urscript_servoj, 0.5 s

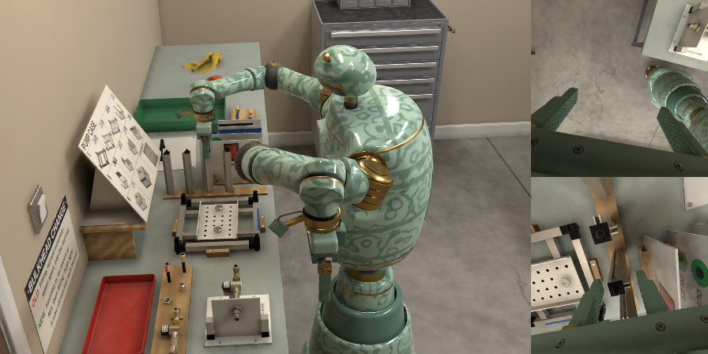R joints 95 59 -84 100 -129 114 3, 494 -334 171, 1 -1 -100, -1 -100 1, 46. L joints 121 11 63 99 13 135 10, 228 579 386, 0 0 -100, 0 -100 0, 110. Torso joints 313. Base. Camera 361 1513 1187, -3 -85 -52, -100 5 -3
servoj([1.6501, 1.0375, -1.4650, 1.7396, -2.2586, 1.9919, 0.0556]) # right
rq_move(148) # right
servoj([2.1134, 0.1998, 1.1048, 1.7313, 0.2238, 2.3509, 0.1724]) # left
rq_move(0) # left
set_torso([0.313])
set_base([0.000, 0.000, 0.0000])

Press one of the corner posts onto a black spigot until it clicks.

servoj([1.5629, 1.0385, -1.4619, 1.7411, -2.2663, 1.8986, 0.1032]) # right
set_base([0.000, 0.000, 0.0003])
